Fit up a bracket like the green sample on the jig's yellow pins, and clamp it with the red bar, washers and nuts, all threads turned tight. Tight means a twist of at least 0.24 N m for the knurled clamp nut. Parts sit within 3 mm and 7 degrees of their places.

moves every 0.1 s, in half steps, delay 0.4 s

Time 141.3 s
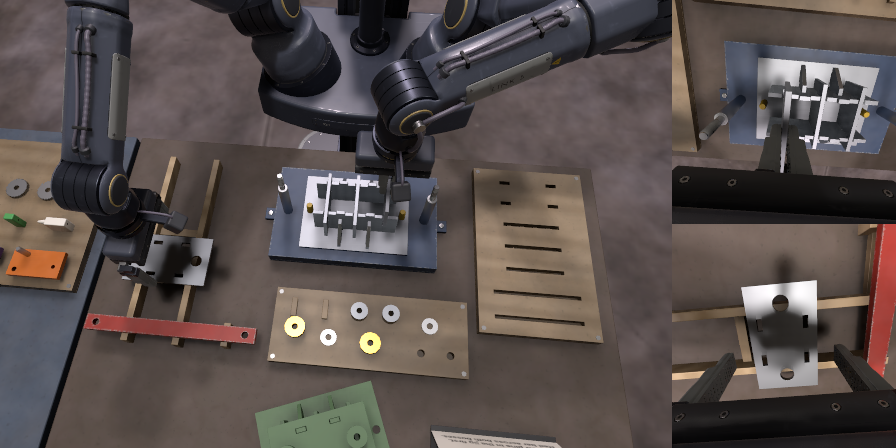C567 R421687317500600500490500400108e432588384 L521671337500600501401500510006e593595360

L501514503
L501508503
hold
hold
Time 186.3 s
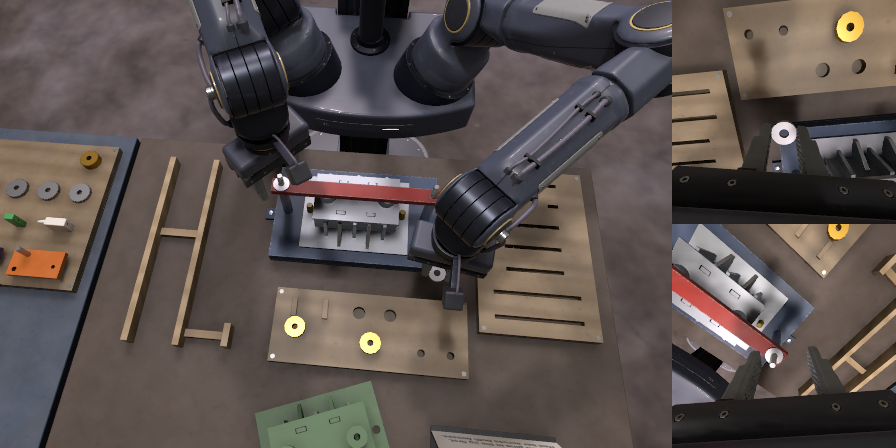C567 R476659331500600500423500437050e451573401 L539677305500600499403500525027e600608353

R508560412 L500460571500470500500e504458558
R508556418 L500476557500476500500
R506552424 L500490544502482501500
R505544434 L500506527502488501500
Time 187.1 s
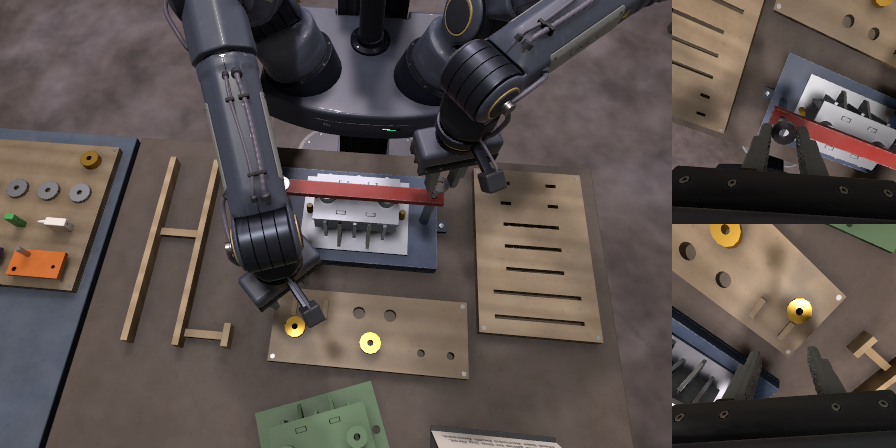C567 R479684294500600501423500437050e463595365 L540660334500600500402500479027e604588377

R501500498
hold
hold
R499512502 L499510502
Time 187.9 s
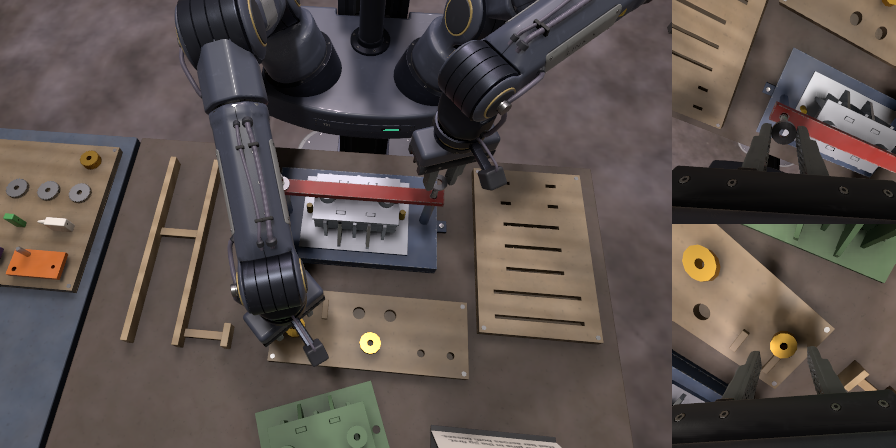C567 R480690285500600500423500437050e465604358 L540662335500600500403500475027e604587377

R497520501
R499512502
hold
hold
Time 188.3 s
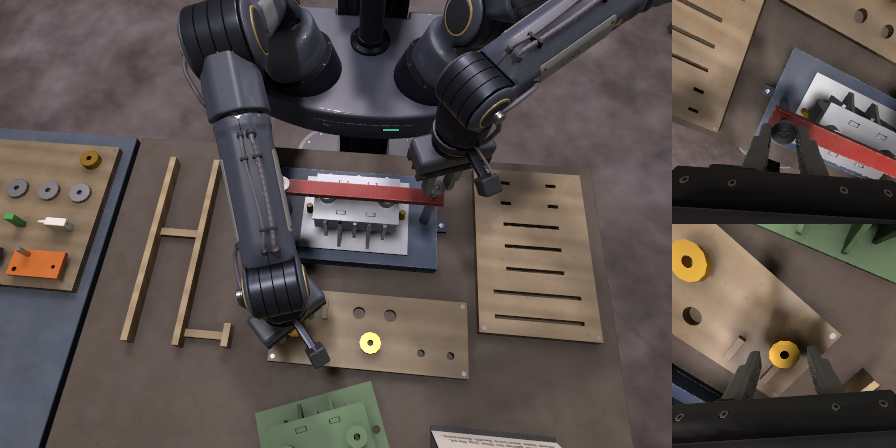C567 R480697285500600500423500437050e466606356 L540667335500600500403500475027e604589375

R499498502500500500460
R499498502500500500460 L499498504502500501500
R499498502500500500460
hold
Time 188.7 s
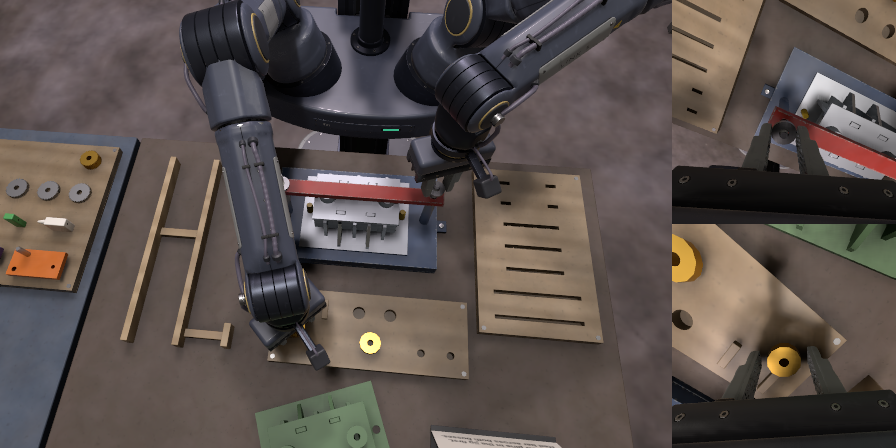C567 R480700285500600500423500437050e466608355 L540667335500600500403500475027e604589375

hold
R499498502500500500461
hold
hold
hold
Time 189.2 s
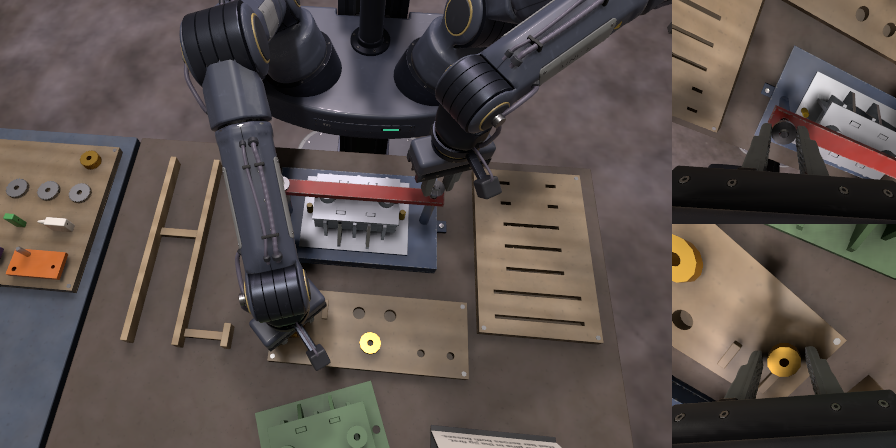C567 R480700285500600500422500437039e466608355 L540667335500600501403500475027e604589375

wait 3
L499514502
L499528502e504514482
L499530502e504516480
L499522502
L499512502
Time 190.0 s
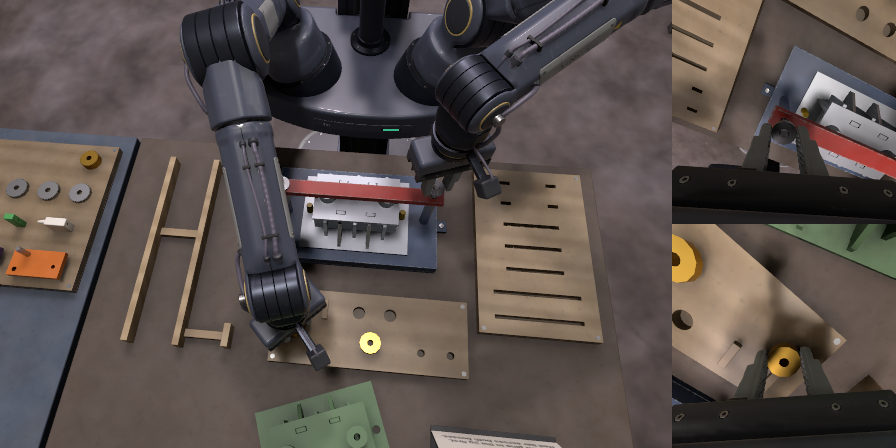C567 R480700285500600500423500437035e466608355 L540667335500600501403500475027e604589375

hold
hold
L499502502500500500515
hold
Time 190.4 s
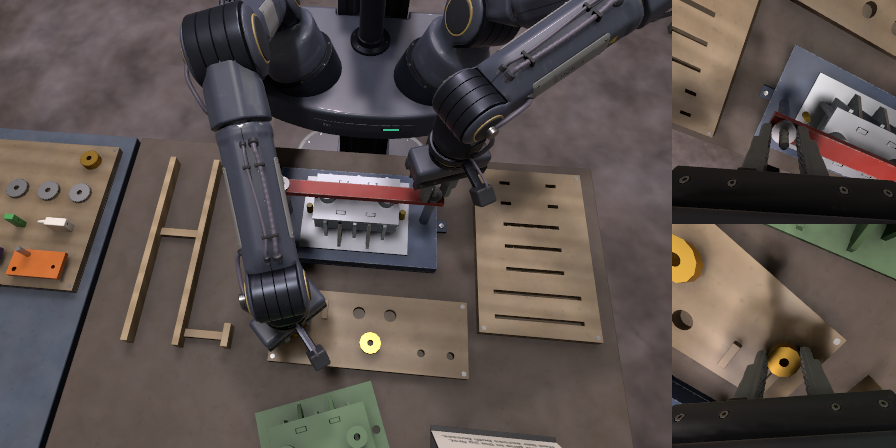C567 R480700285500600500422500437035e466608355 L540673335500600501403500475027e605591372

hold
hold
hold
L501502503
hold
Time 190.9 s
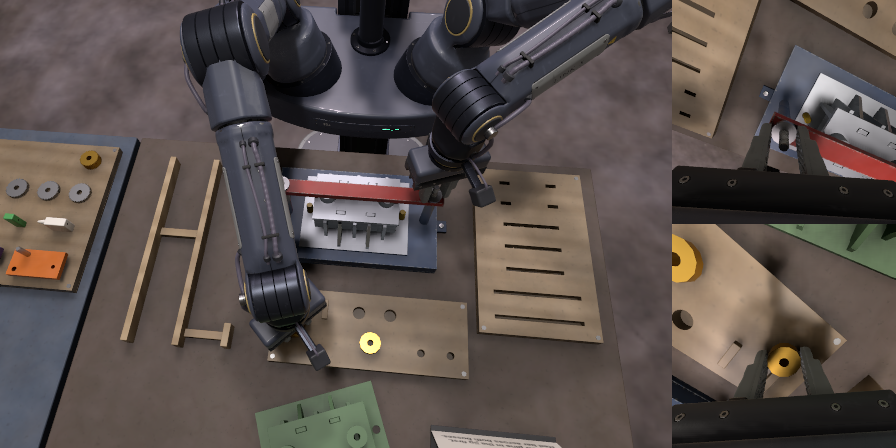C567 R480700285500600500423500437035e466608355 L540673335500600500403500475027e605591372

hold
R499480502500498500500 L501482503
R499460504500494500500 L501460503500498500509
R500450513500482500500 L499432502498490499500
R499452523500470500500 L499416502500482500500e493476529
R498458531500462500500 L496416499500478500500e491482520
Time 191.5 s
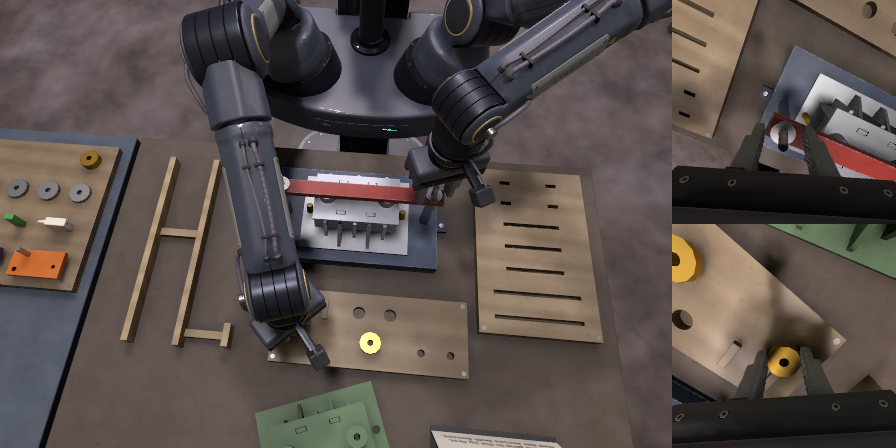C567 R480700285500600500422500437035e466608355 L540673335500600500403500475042e605591372

R497462535500462500500 L494430492500480500500
R496466539500462500500 L489450484500482500500
R495466541500460500500 L484474472500484500500
R496468543500460500500 L478504457500482500500
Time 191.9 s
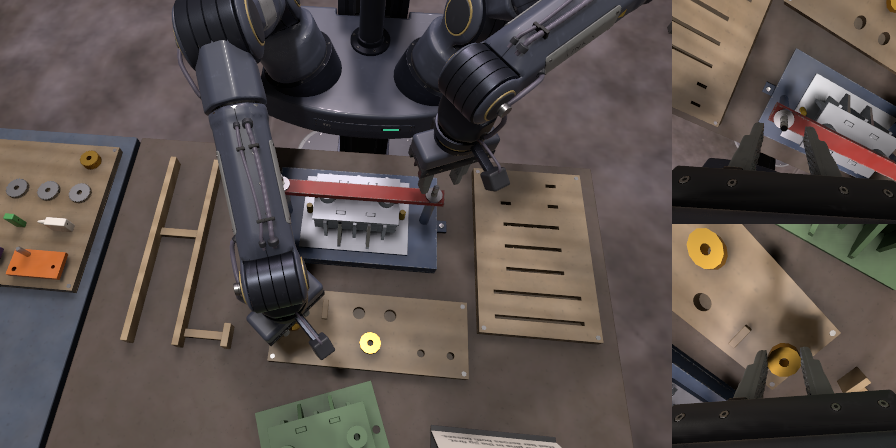C567 R480691288500600500431500428035e464602358 L540660335500600500405500469050e604587378

R496470543500462500500 L472530444501478498500
R496470545500462500500 L467548434500472500500e468540424
R496470545502462501500 L464558429498470499500e464546425
R496470545502462501500 L464562425498470499500e458546429
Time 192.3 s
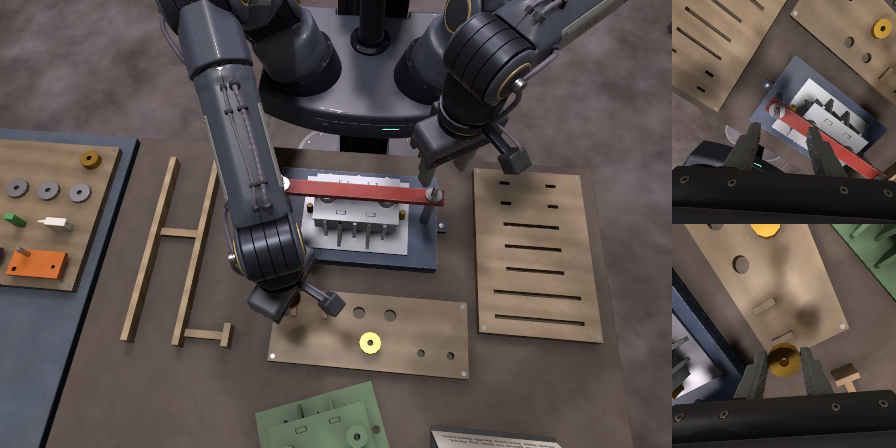C567 R480684295500600500455500411035e460595365 L538649331499600500410500456051e601585377

R496472545500460500500 L462560424498468499500e452546434
R495472542500462500500 L463558427497468501500e452548440
R496470545500462500500 L462562424497468501500e447554443
R496470545500462500500 L462562422497470501500e442556445
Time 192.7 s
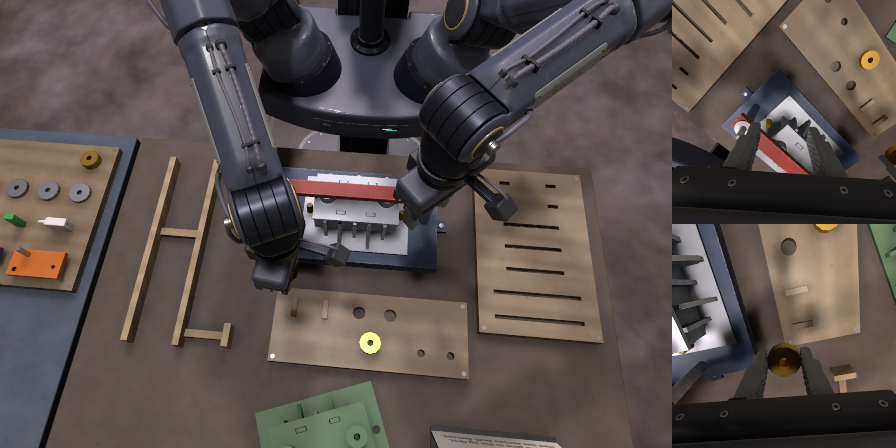C567 R479678304500600500482500402035e455588373 L531659317500600501420501440051e595593363

R498472544500462500500 L463558427497470501500e440556451
R498472544500460500500 L464556429498470499500e438558457
R496472543500462500500 L468550437498474499500
R496472545502462501500 L475542448497478501500
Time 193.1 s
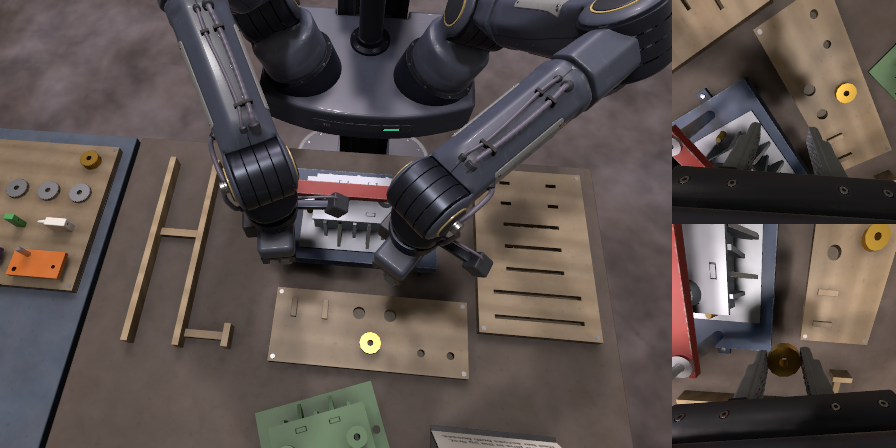C567 R478672313500600500511500401035e451583381 L523672301500600501437501423051e584603350

R498472546502462501500 L480534458497482501500
R498472546500462500500 L487524470497488501500
R495472547500462500500 L492516480498492499500
R497474547500462500500 L496506492
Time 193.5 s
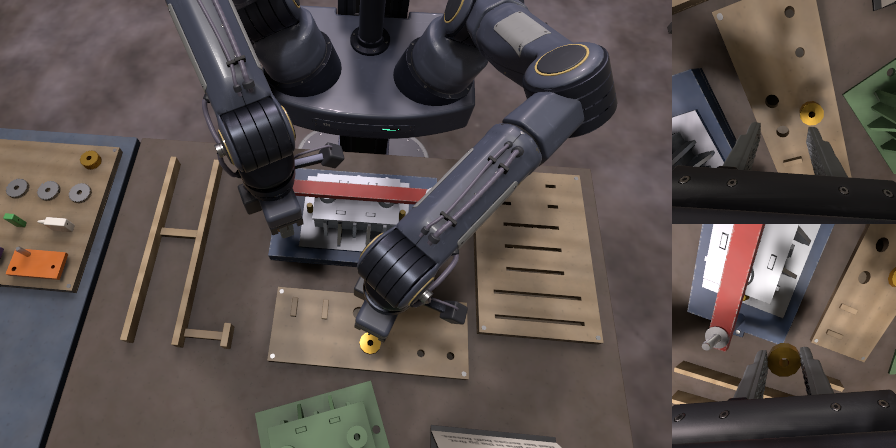C567 R477666322500600499539499408035e447579389 L516684286501600501455501411051e570615340

R498480546500462500500
R498492544500464500500
R497502541500466500500 L502498501
R498512527500476500500
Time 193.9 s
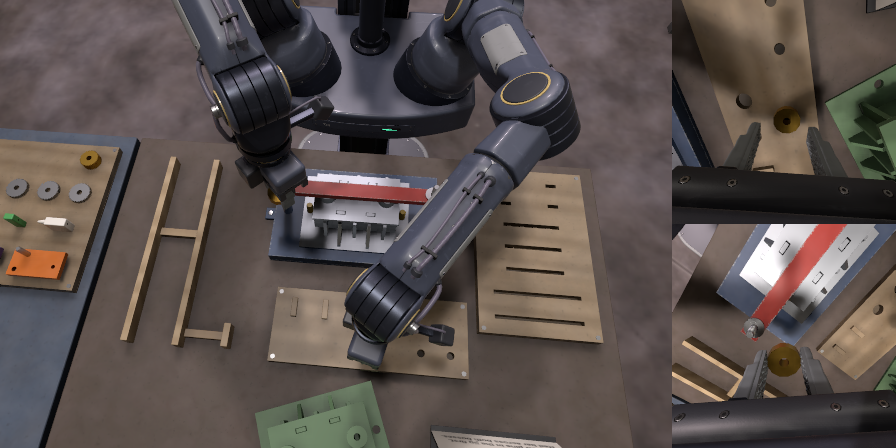C567 R476660332500600500564500423035e443576398 L512690279500600500464500407051e563622337

R500516513500486500500
R501512504
R502504501500498500500
hold
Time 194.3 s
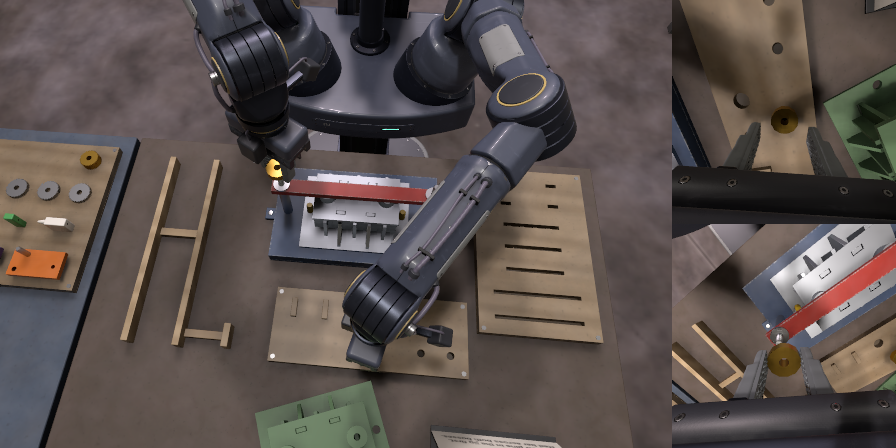C567 R476659341500600500582500443035e440574406 L512690278501600500464500407051e563622337

hold
hold
hold
hold
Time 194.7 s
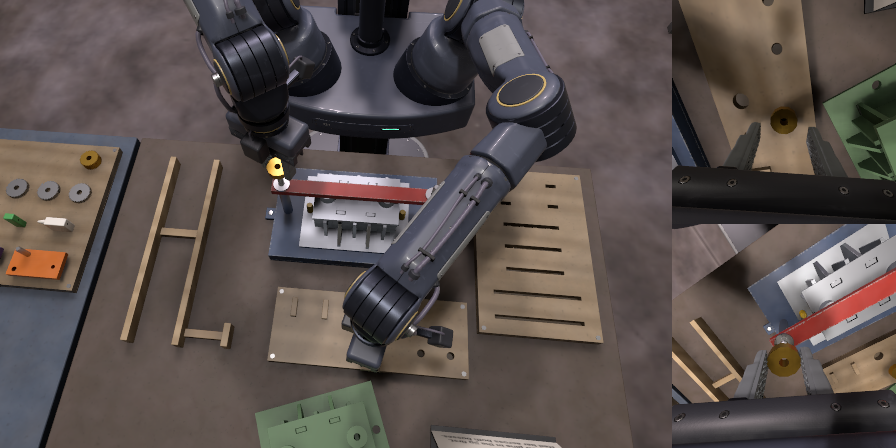C567 R476661342500600500586500449035e440574406 L512690278501600500464500407051e563622337

L502498501
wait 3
R499506502 L501512503
R499514502502498501500 L501526503499498502500
R499518502 L502534501
R500516500 L502536501
R499512502 L499530502
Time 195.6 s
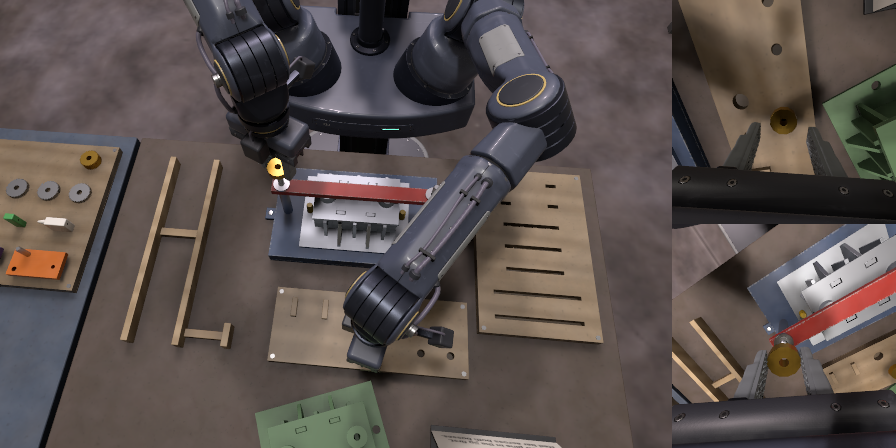C567 R476661342500600500586500448035e440574406 L512690278500600500464500407051e563622337

R501512503 L501524503
L501512503
hold
hold
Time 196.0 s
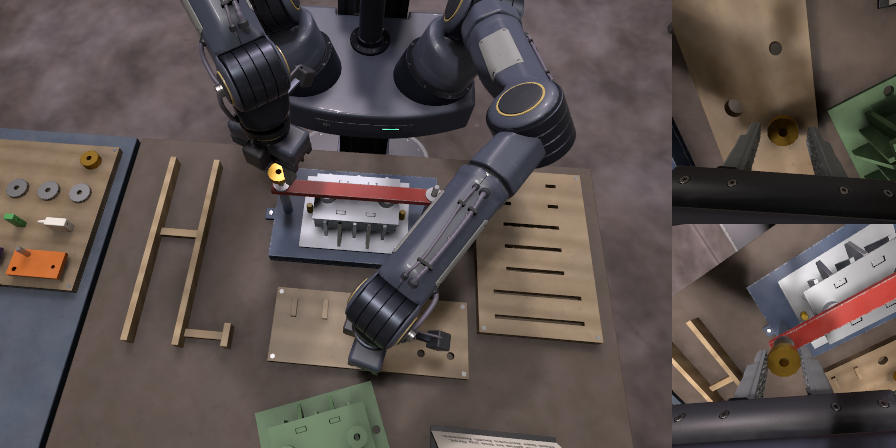C567 R476665342500600501586500449035e440575404 L512698278500600500465500406051e563625336

L501498503500500500460
L501498503500500500460
L501498503500500500460
hold
L500498500500500500465
hold
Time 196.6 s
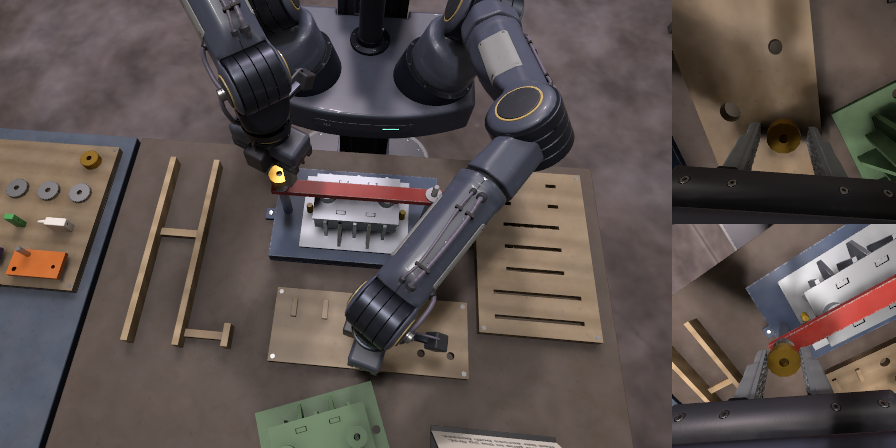C567 R476667342500600501586500449035e440575403 L512700278500600500465500406051e563626336

hold
hold
hold
hold
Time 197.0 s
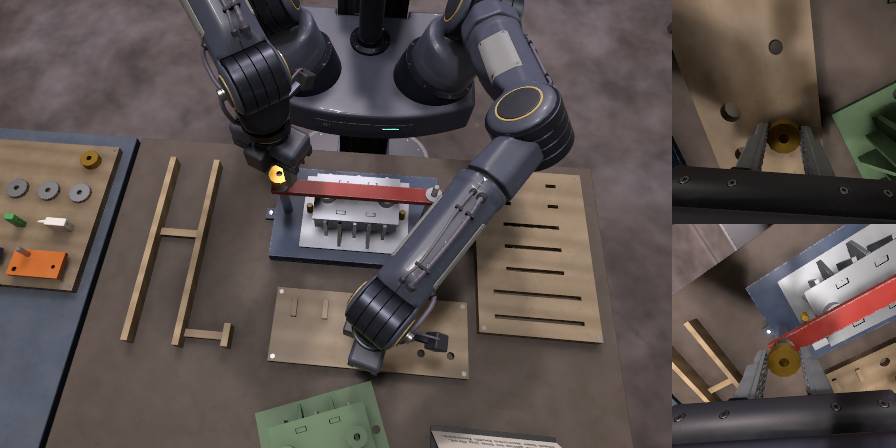C567 R476667342500600501586500449035e440575403 L512700278500600500465500406035e563626336

R499506502
R499514502
R501516503
R501512503
R501506503
R501504503 L501498503
hold
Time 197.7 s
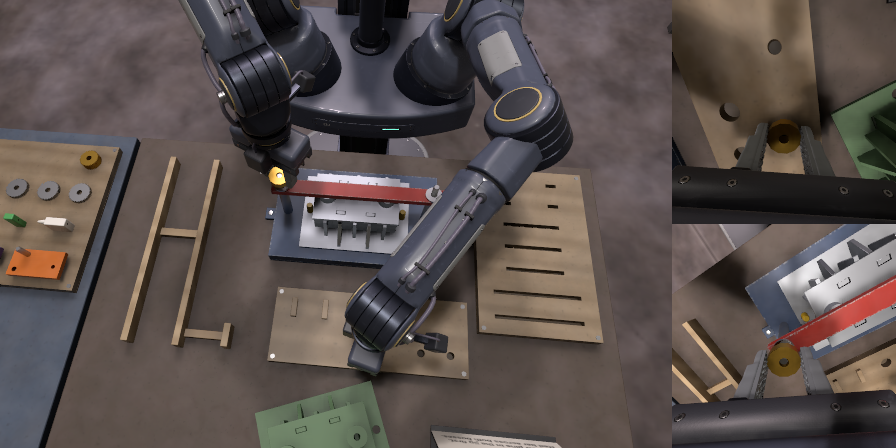C567 R475668342500600501586500449035e440575403 L512700278500600500465500406035e563626336

hold
L501478503
L503458505500496500500e505488504
L508444520500486500500
L518442535500476500500
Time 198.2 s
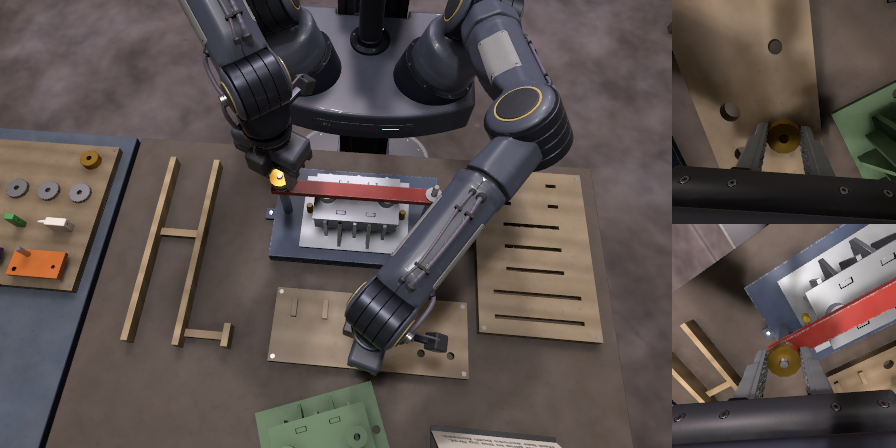C567 R476669342500600501586500449035e440575402 L512700278500600500465500406035e563626336

L527438553500468500500
L535442568502464501500
L536446577502462501500
L537448580500460500500e555436550
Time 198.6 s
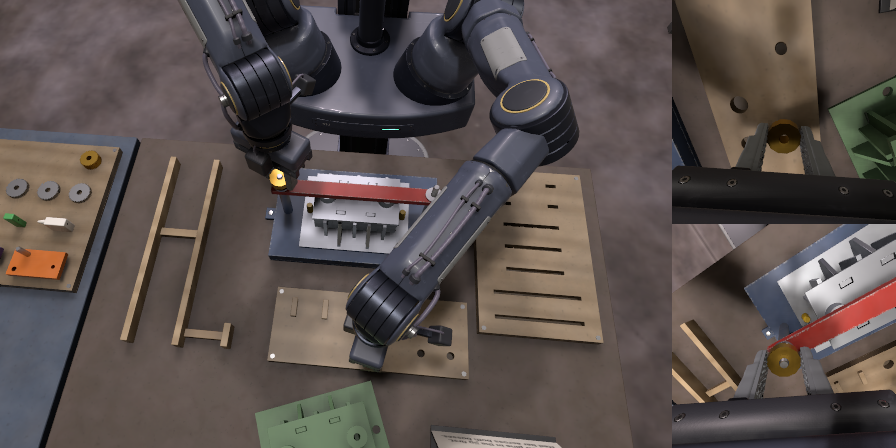C567 R476669342500600501586500449035e440575402 L513693280500600500469500405035e565623337

L537450580500460500500
R501504503500500500500 L538452578502462501500
L537450580502462501500
L537450580502462501500
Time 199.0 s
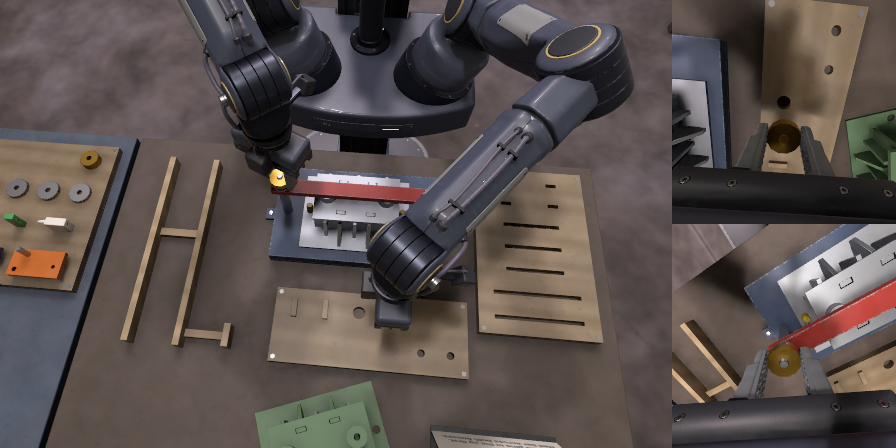C567 R476669342500600501586500449035e440575402 L520681292500600500494500400035e576608345

L538452578503462499500
L538454578503462499500e530454575
L536456577500464500500e529458577
L534466570500468500500e521462576
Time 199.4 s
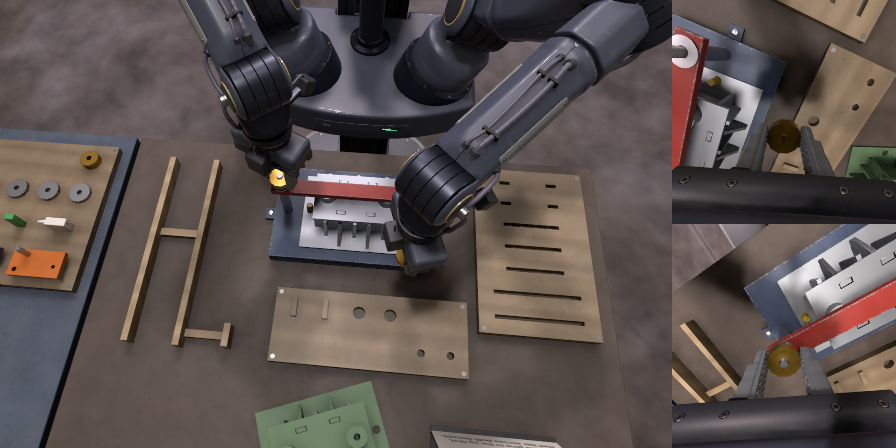C567 R476669342500600501586500449035e440575402 L528671309499600499523499403035e587594359

L527480559500474500500e502462572
L519494544502480501500e484466562
L510506527502486501500e479478537
L504514512500492500500e484490516
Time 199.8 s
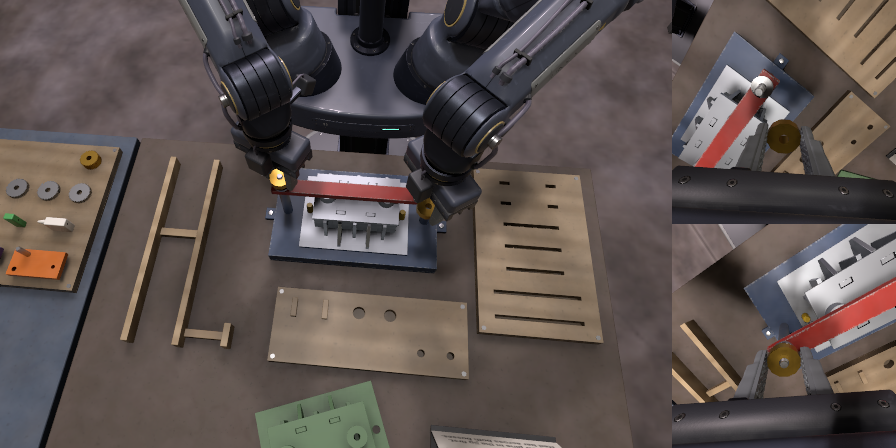C567 R476669342500600501586501449035e440575402 L536662325500600499549500413035e593583375

L503510503e491496503
L501502503
hold
hold
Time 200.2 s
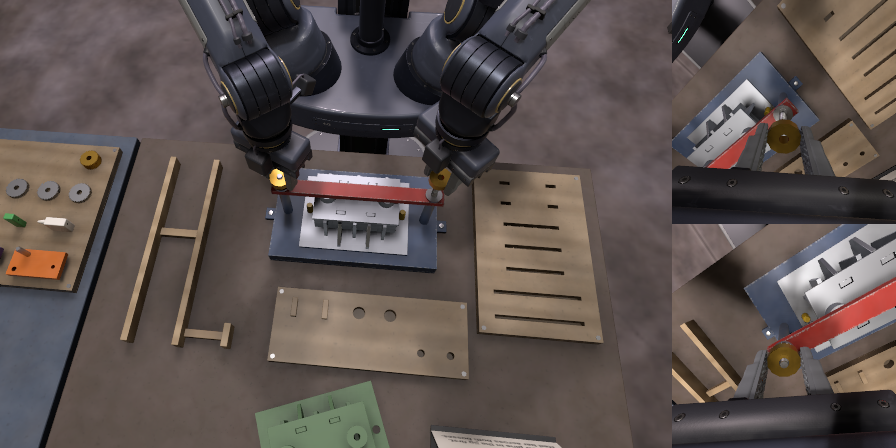C567 R476669342500600500586500449035e440575402 L540660335500600500562500422035e592576388

L499506502
L497514501
L500518500e492500493
L500516500e491500495
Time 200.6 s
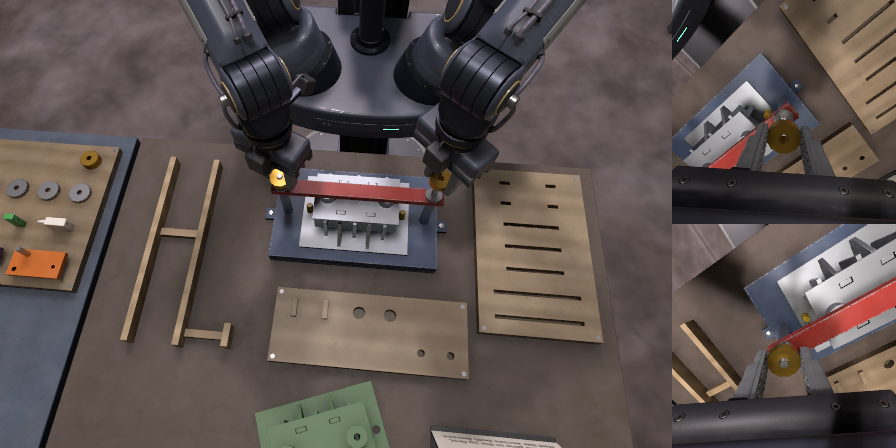C567 R476669342500600500586500449035e440575402 L540662335500600500563500422035e591576389

L499512502e493500496
L501510503500498500500e495500496
L501506503
L499502502500500500500
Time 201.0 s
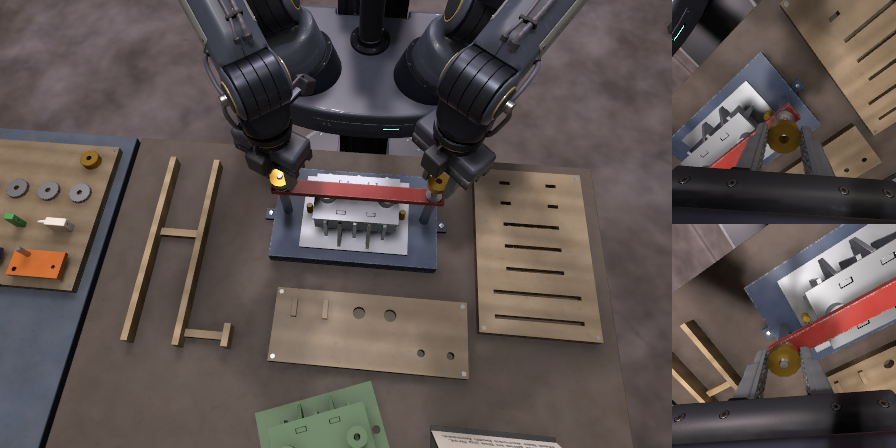C567 R476669342500600501586500449035e440575402 L540664335500600500563500422035e590576388

hold
hold
L501506503
L501514503
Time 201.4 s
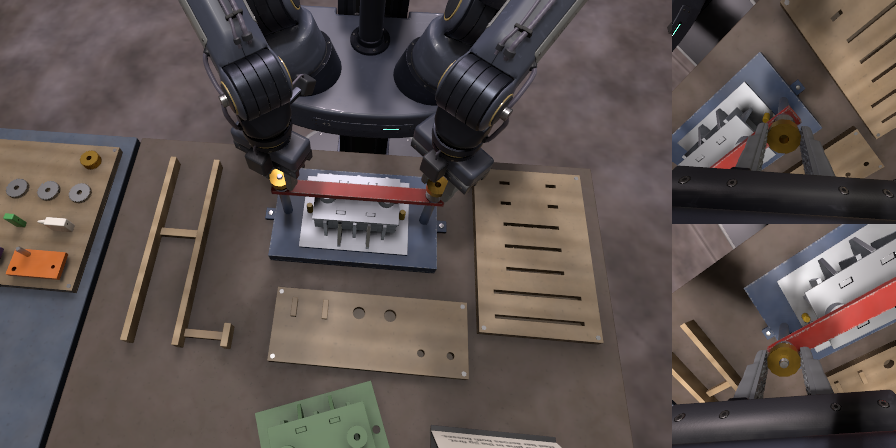C567 R476669342500600501586500449035e440575402 L540667335500600500564500423035e589576387

L502516501
L500512500
L499506502
hold
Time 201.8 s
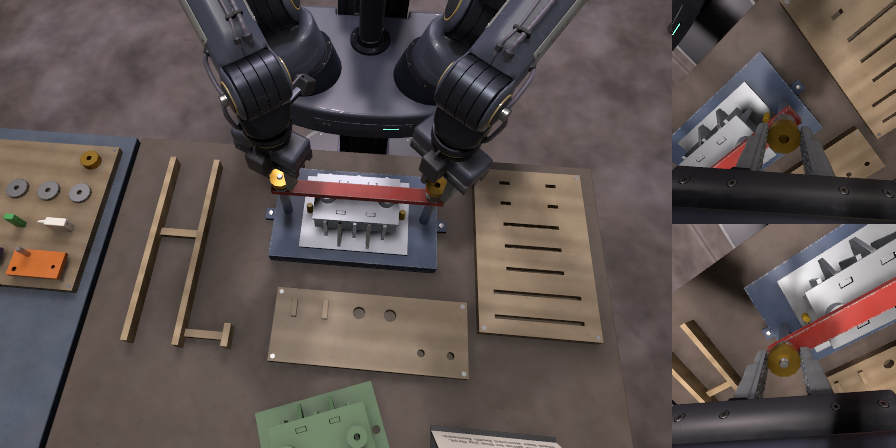C567 R476669342500600500586500449035e440575402 L540667335500600500563500423035e589576387

hold
R501504503500544500500 L499502502500544500500
R501504503500590500500 L499502502500590500500
R501502503500608500500 L499502502500608500500
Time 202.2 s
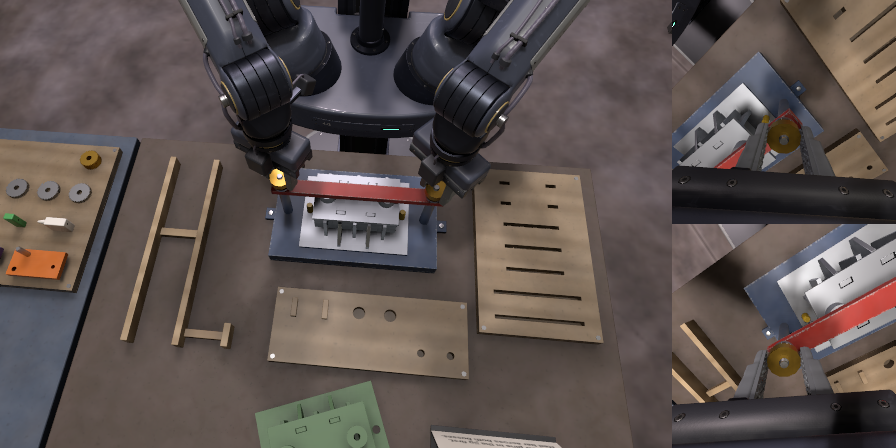C567 R476669342500600500586500449035e440575402 L540670335500600500563500423035e589576386

R501502503500608500500 L499502502500610500500
R501502503500608500500 L499502502500610500500
R501502504500610500500 L499502502500610500500
R501502504500610500500 L499502502500608500500
